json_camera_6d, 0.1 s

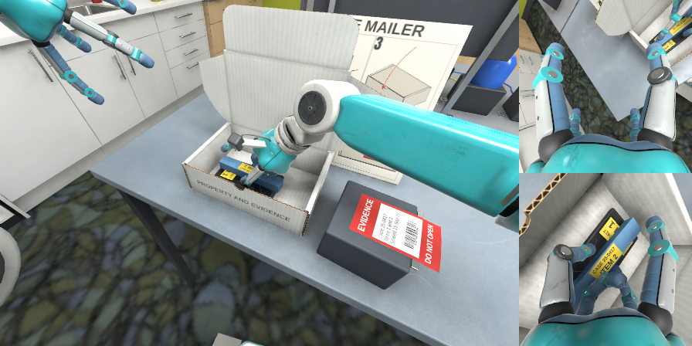R -16 -4 451, -51 39 77, 45 -64 62, 32, tips 0 -27 123, 72 0 123, 0 18 123, 17 0 78. L -224 -183 323, 32 10 94, 88 34 -34, 126, tips 0 73 123, 73 0 123, 0 -73 123, -73 0 123. Base. Head 14 46. Camera 352, 0 -70 -72
{"right": {"position": [-0.016, -0.004, 0.451], "rotation": [-0.737, -0.660, -0.146, 0.449, -0.639, 0.625], "gripper": 0.032, "thumb": [0.000, -0.027, 0.123], "index": [0.072, 0.000, 0.123], "middle": [0.000, 0.018, 0.123], "ring": [0.017, 0.000, 0.078]}, "left": {"position": [-0.224, -0.183, 0.323], "rotation": [0.356, -0.934, -0.026, 0.876, 0.343, -0.338], "gripper": 0.126, "thumb": [0.000, 0.073, 0.123], "index": [0.073, 0.000, 0.123], "middle": [0.000, -0.073, 0.123], "ring": [-0.073, 0.000, 0.123]}, "base": [0.000, 0.000, 0.000], "head": [0.243, 0.801]}

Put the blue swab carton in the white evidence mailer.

{"right": {"position": [-0.016, -0.004, 0.452], "rotation": [-0.737, -0.660, -0.146, 0.449, -0.639, 0.625], "gripper": 0.061, "thumb": [0.000, -0.051, 0.122], "index": [0.072, 0.000, 0.123], "middle": [0.000, 0.028, 0.123], "ring": [0.017, 0.000, 0.080]}, "left": {"position": [-0.224, -0.183, 0.324], "rotation": [0.356, -0.934, -0.026, 0.876, 0.343, -0.338], "gripper": 0.126, "thumb": [0.000, 0.073, 0.123], "index": [0.073, 0.000, 0.123], "middle": [0.000, -0.073, 0.123], "ring": [-0.073, 0.000, 0.123]}, "base": [0.000, 0.000, 0.000], "head": [0.242, 0.801]}
